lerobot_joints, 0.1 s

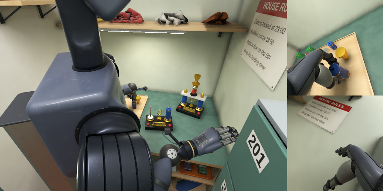R joints -11 13 -38 128 -70 -45 63, 469 -83 1138, 84 -2 -54, 54 -2 84, 96, tips 15 -12 123, 21 106 124, 4 106 125, -13 107 122, -28 104 102. L joints -23 29 29 94 3 -67 65, 286 628 879, 0 0 -100, -16 -99 0, 32, tips 15 -22 124, 24 -68 125, 6 -69 125, -10 -40 66, -22 -39 59. Torso joints 879. Base. Camera 78 -361 1602, 24 80 -55, 96 -29 -1
{"right_j1.pos": -10.7, "right_j2.pos": 12.8, "right_j3.pos": -38.3, "right_j4.pos": 128.2, "right_j5.pos": -70.2, "right_j6.pos": -44.9, "right_j7.pos": 63.3, "right_grip.pos": 100, "right_thumb_x.pos": 15.0, "right_thumb_y.pos": -12.1, "right_thumb_z.pos": 123.0, "right_index_x.pos": 21.1, "right_index_y.pos": 105.7, "right_index_z.pos": 124.2, "right_middle_x.pos": 3.9, "right_middle_y.pos": 106.4, "right_middle_z.pos": 125.3, "right_ring_x.pos": -12.5, "right_ring_y.pos": 106.7, "right_ring_z.pos": 121.6, "right_little_x.pos": -28.2, "right_little_y.pos": 104.4, "right_little_z.pos": 102.2, "left_j1.pos": -23.2, "left_j2.pos": 29.3, "left_j3.pos": 29.2, "left_j4.pos": 93.7, "left_j5.pos": 2.5, "left_j6.pos": -67.3, "left_j7.pos": 65.4, "left_grip.pos": 33, "left_thumb_x.pos": 14.6, "left_thumb_y.pos": -21.6, "left_thumb_z.pos": 124.4, "left_index_x.pos": 24.0, "left_index_y.pos": -67.7, "left_index_z.pos": 125.3, "left_middle_x.pos": 6.3, "left_middle_y.pos": -68.7, "left_middle_z.pos": 125.2, "left_ring_x.pos": -9.8, "left_ring_y.pos": -40.1, "left_ring_z.pos": 65.6, "left_little_x.pos": -21.5, "left_little_y.pos": -39.2, "left_little_z.pos": 59.3, "t1.pos": 879.0, "forward.pos": 0.0, "left.pos": 0.0, "turn_left.pos": 0.0}

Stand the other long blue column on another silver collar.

{"right_j1.pos": -10.7, "right_j2.pos": 12.8, "right_j3.pos": -38.3, "right_j4.pos": 128.3, "right_j5.pos": -70.2, "right_j6.pos": -44.9, "right_j7.pos": 63.3, "right_grip.pos": 100, "right_thumb_x.pos": 14.9, "right_thumb_y.pos": -12.0, "right_thumb_z.pos": 123.1, "right_index_x.pos": 21.1, "right_index_y.pos": 105.6, "right_index_z.pos": 124.3, "right_middle_x.pos": 3.9, "right_middle_y.pos": 106.3, "right_middle_z.pos": 125.3, "right_ring_x.pos": -12.6, "right_ring_y.pos": 106.7, "right_ring_z.pos": 121.6, "right_little_x.pos": -28.2, "right_little_y.pos": 104.3, "right_little_z.pos": 102.2, "left_j1.pos": -23.2, "left_j2.pos": 29.3, "left_j3.pos": 29.3, "left_j4.pos": 93.7, "left_j5.pos": 2.5, "left_j6.pos": -67.4, "left_j7.pos": 65.4, "left_grip.pos": 16, "left_thumb_x.pos": 16.6, "left_thumb_y.pos": -37.9, "left_thumb_z.pos": 120.5, "left_index_x.pos": 23.3, "left_index_y.pos": -62.6, "left_index_z.pos": 124.1, "left_middle_x.pos": 6.3, "left_middle_y.pos": -62.4, "left_middle_z.pos": 123.0, "left_ring_x.pos": -9.8, "left_ring_y.pos": -40.2, "left_ring_z.pos": 63.2, "left_little_x.pos": -20.6, "left_little_y.pos": -39.2, "left_little_z.pos": 57.4, "t1.pos": 879.0, "forward.pos": 0.0, "left.pos": 0.1, "turn_left.pos": 0.0}
